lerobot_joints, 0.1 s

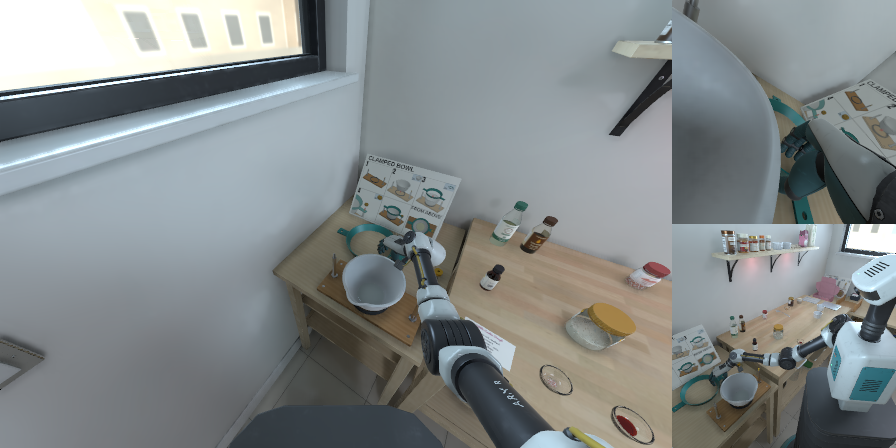R joints 39 6 51 43 -50 -51, 661 -199 33, 22 14 -96, 81 53 27, 33, tips 15 23 125, 21 71 125, 4 71 125, -12 71 122, -28 75 109. Torso joints 428. Base. Head 0 41. Camera 78 -4 719, 75 0 -66, 0 -100 0
{"j1.pos": 39.1, "j2.pos": 6.5, "j3.pos": 50.6, "j4.pos": 43.0, "j5.pos": -50.4, "j6.pos": -51.5, "grip.pos": 34, "thumb_x.pos": 15.3, "thumb_y.pos": 22.9, "thumb_z.pos": 124.7, "index_x.pos": 20.6, "index_y.pos": 71.0, "index_z.pos": 125.4, "middle_x.pos": 4.4, "middle_y.pos": 70.7, "middle_z.pos": 125.4, "ring_x.pos": -12.2, "ring_y.pos": 71.5, "ring_z.pos": 121.7, "little_x.pos": -27.6, "little_y.pos": 74.6, "little_z.pos": 109.4, "t1.pos": 428.2, "forward.pos": 0.0, "left.pos": 0.0, "turn_left.pos": 0.0, "pan.pos": 0.0, "tilt.pos": 41.2}

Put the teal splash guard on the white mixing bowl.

{"j1.pos": 40.3, "j2.pos": 6.5, "j3.pos": 46.5, "j4.pos": 44.7, "j5.pos": -48.4, "j6.pos": -54.3, "grip.pos": 25, "thumb_x.pos": 15.3, "thumb_y.pos": 28.0, "thumb_z.pos": 124.7, "index_x.pos": 20.6, "index_y.pos": 66.0, "index_z.pos": 125.4, "middle_x.pos": 4.4, "middle_y.pos": 65.7, "middle_z.pos": 125.4, "ring_x.pos": -12.2, "ring_y.pos": 66.5, "ring_z.pos": 121.7, "little_x.pos": -27.6, "little_y.pos": 70.6, "little_z.pos": 109.4, "t1.pos": 428.3, "forward.pos": 0.0, "left.pos": 0.0, "turn_left.pos": 0.0, "pan.pos": -0.1, "tilt.pos": 41.2}
